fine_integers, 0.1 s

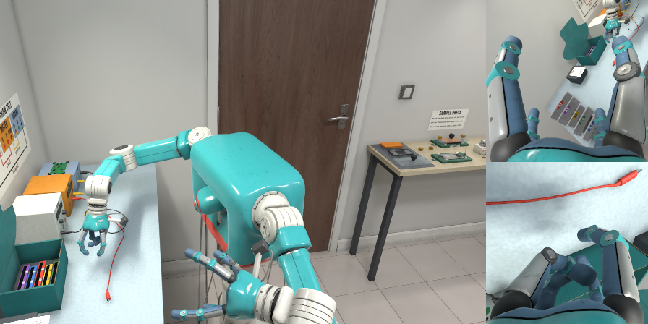R 495 -95 78, 21 25 -94, 90 33 29, 0, tips 0 19 95, 27 0 123, 0 27 123, 20 0 70. L 341 472 395, 58 -80 -15, -79 -60 13, 126, tips 0 73 123, 73 0 123, 0 -73 123, -73 0 123. Base. Camera 513 950 914, -41 -78 -46, -89 45 4
49539,-9472,7755,17239,25325,5166,0,0,1883,9467,2657,0,12293,0,2696,12289,1957,0,7003,34075,47235,39488,18210,-7774,14669,12610,0,7271,12312,7280,0,12308,0,-7281,12307,-7279,0,12308,0,0,0

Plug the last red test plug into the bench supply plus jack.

49813,-4151,7404,15366,27568,6262,42,0,2353,8561,2720,0,12241,0,2719,12254,1729,0,7947,34093,47258,39453,18200,-7775,14669,12610,0,7274,12311,7282,0,12307,0,-7282,12307,-7281,0,12307,-8,-1,0
